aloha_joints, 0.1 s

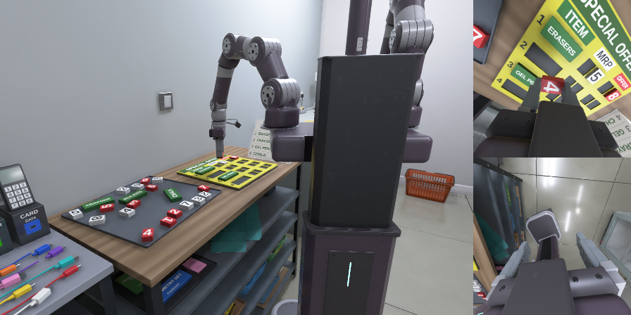R joints 10 -6 29 129 0 28 2, 293 -230 239, 0 0 -100, -21 -98 0, 94. L joints 42 30 36 89 -1 25 51, 345 444 111, -1 0 -100, 100 3 -1, 42. Torso joints 824. Base. Camera -842 252 457, 95 9 -30, 9 -100 -2
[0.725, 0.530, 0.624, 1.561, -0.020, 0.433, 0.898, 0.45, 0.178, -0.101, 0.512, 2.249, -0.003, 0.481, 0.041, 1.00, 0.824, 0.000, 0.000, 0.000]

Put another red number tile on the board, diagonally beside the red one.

[0.590, 0.591, 0.591, 1.487, -0.003, 0.471, 1.349, 0.34, 0.179, -0.100, 0.512, 2.248, -0.001, 0.481, 0.038, 1.00, 0.824, 0.000, 0.000, 0.000]
